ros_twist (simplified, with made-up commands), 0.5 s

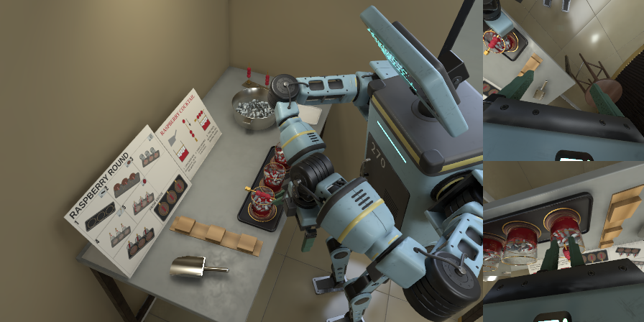R 403 -76 960, 46 -34 -82, 58 82 -1, 20. L 439 177 1188, 1 0 -100, 1 100 0, 110. Base. Camera 688 632 1970, -14 -66 -74, -98 20 1

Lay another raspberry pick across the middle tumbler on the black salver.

right_twist: {linear: {x: -0.008, y: 0.001, z: 0.011}, angular: {x: 0.00, y: 0.02, z: 0.00}}
right_gripper: {position: 0.020}
left_twist: {linear: {x: 0.000, y: 0.000, z: 0.000}, angular: {x: 0.00, y: 0.00, z: 0.00}}
left_gripper: {position: 0.110}
cmd_vel: {linear: {x: 0.000, y: 0.000}, angular: {z: 0.000}}
